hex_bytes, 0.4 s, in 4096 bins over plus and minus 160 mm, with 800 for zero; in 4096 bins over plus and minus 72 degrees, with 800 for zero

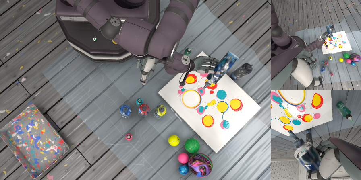R 430 1198 346, 96 -14 -22, 25 81 54, 52, tips 15 8 140, 21 74 141, 5 75 141, -12 71 136, -27 69 121. L 39 790 203, -9 83 -55, -37 -54 -76, 30, tips 15 -19 140, 21 -64 141, 4 -64 141, -12 -65 136, -28 -67 121. Camera 1505, 0 98 20, 100 0 0

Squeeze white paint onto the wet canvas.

800800800800800800AD5800800800800800800800800800800800800800800800800800800800800800BBF800800800800800800800800800800800800800800800
